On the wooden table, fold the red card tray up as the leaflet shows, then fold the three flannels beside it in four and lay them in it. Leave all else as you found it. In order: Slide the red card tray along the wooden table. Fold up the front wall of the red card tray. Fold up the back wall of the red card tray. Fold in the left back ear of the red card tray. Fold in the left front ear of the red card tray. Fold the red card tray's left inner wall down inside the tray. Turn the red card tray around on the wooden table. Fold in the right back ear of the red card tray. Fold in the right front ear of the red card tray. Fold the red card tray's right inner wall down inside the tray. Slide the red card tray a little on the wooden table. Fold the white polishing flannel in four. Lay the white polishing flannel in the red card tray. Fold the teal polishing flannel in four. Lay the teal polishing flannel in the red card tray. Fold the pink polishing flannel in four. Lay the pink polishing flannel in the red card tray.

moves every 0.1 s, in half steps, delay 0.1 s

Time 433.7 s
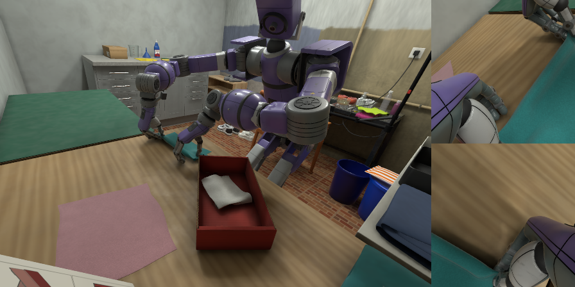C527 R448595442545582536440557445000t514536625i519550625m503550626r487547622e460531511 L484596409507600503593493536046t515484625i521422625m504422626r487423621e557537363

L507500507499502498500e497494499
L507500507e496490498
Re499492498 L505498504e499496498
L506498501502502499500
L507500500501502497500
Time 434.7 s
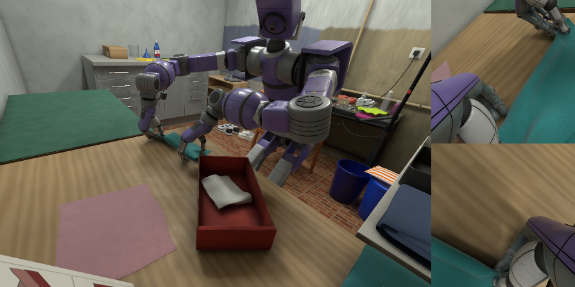C527 R448595442545582536440557444000t514536625i519550625m503550626r487547622e459530511 L487596411509600504594490534046t515483625i521422625m504422626r487423621e558536363

L506500501
L507500503501502497500
L507500503
L506498501
L506498501502502499500
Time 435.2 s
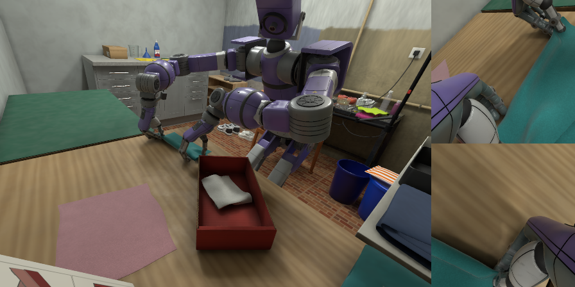C527 R448595442545582536440557445000t514536625i519550625m503550626r487547622e459530511 L489596412510599503594489532046t515484625i521422625m504422626r487423621e558536362

L506498501
L506500501
L503500501499500498500
hold
L500500500
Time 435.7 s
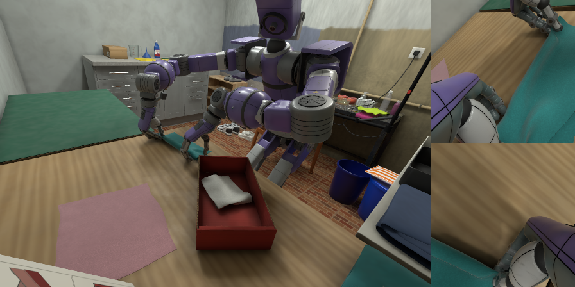C527 R448595442545582536440557445000t514536625i519550625m503550626r487547622e459530511 L490595412512599504594488531046t515484625i521422625m504422626r487423621e559536362

hold
L500498500
L500490500
L501484502
L507488507498496508500
L513496513494492516500
L517502515492490517500
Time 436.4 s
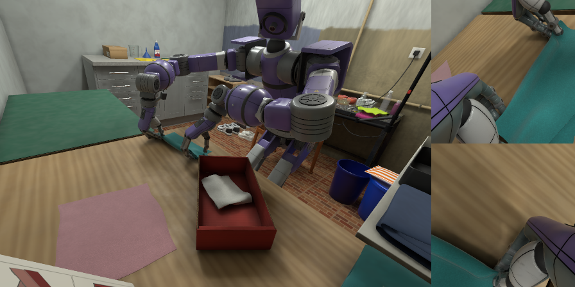C527 R448595442545582536440557444000t514536625i519550625m503550626r487547622e459530511 L490593413509600503594490532046t515484625i521422625m504422626r487423621e559535362

L515504516494490516500
L508506509498494511500
L502512503
L500514500e498500501
L500514500
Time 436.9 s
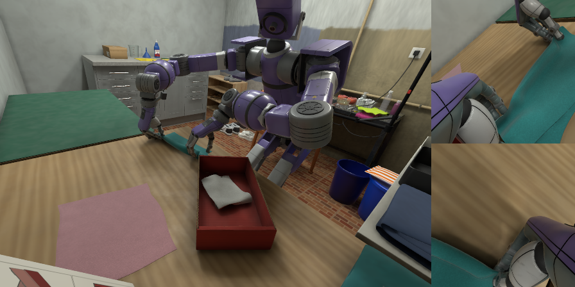C527 R448595442545582536440557444000t514536625i519550625m503550626r487547622e459530511 L493594416497600499592503539046t515484625i521422625m504422626r487423621e560540363

L500512500
L500510500
L500506500
L500506500
Lt499500500
hold
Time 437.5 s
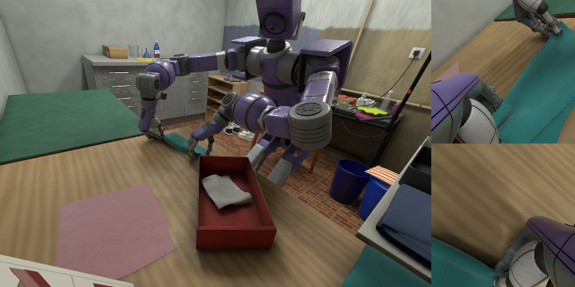C527 R448595442545582536440557444000t514536625i519550625m503550626r487547622e459530511 L493597416497600499592503539046t515484625i521422625m504422626r487423621e560540363

Lt500502500i500499500m500499500r500498500
L503506501500496500500t500509500i500493500m500493500r500492500
L505506504500492500500t500516499i500488500m500487499r501487500
L506504506500492500500t500520499i500488500m500487499r501487500
L509504506499492498500t501518499i500492500
L506504506497492499500t501512499r500497500
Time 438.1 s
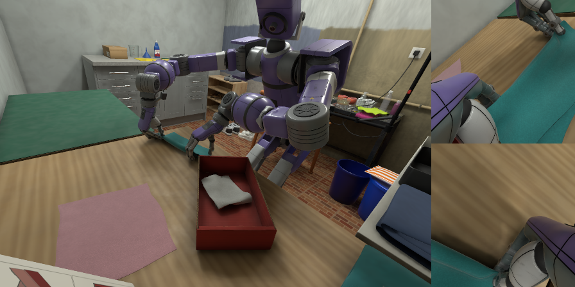C527 R448595442545582536440557445000t514536625i519550625m503550626r487547622e459530511 L493597416498600500590502543069t515495624i521412626m504411625r488411621e559541364

L506502506498490501500t500507499
L506502506500490500500t500503500
L504502507500492500500t499500500
L504502507500492500500t500498501
L504502507500492500500t500496501
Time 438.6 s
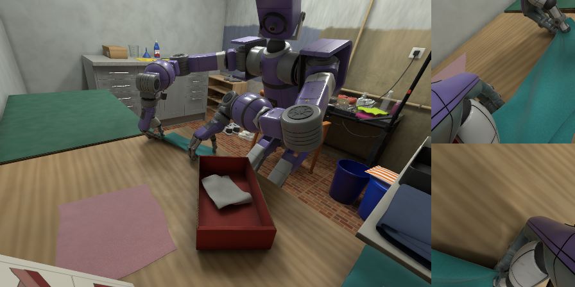C527 R448595442545582536440557444000t514536625i519550625m503550626r487547622e459530511 L495597418498600499586502550083t515506623i521408626m504408625r488408621e557543366

Lt501496501
Lt501496500
Lt502495500
L500502500
Lt501495500
hold
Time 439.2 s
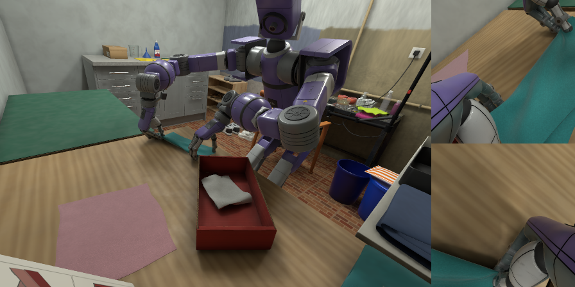C527 R448595442545582536440557444000t514536625i519550625m503550626r487547622e459530511 L496597419499600499585502553078t515501624i521408626m504408625r488408621e556544367

Lt501495501
hold
L500502500499500503500
L500498500495500510500
L501496502488500518500
L504494502485500521500e494506506
